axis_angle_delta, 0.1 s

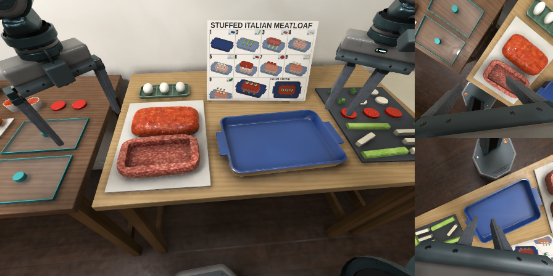R 456 -397 220, 0 1 -100, 59 81 0, 38. L 492 212 221, 0 0 -100, 63 -78 0, 128. Base. Head -9 49. Camera 131 -13 544, 64 -10 -76, -15 -99 0

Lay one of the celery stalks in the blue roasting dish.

right position: -0.8 -6.4 -3.7; rotation: -0.04 -0.03 -1.00 13.5
left position: 0.8 -0.5 -2.4; rotation: 0.00 0.00 1.00 13.0
